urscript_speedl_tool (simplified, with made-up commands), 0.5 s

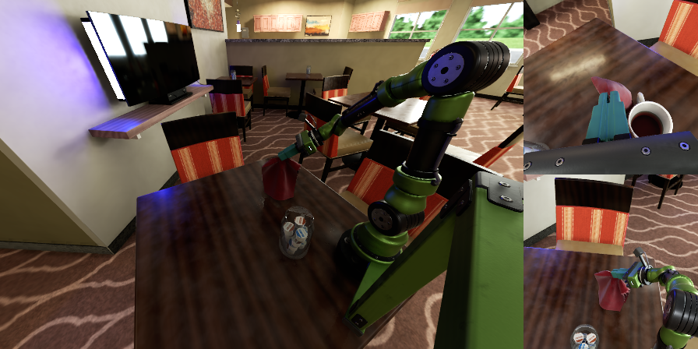R 79 349 577, -82 58 5, 6 0 100, 2. Camera 1385, 0 61 80, 100 0 0

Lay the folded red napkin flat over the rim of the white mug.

speedl(in_tool([-0.049, 0.120, 0.036, -0.01, 0.00, 0.01]), a=5)
rq_move(255)
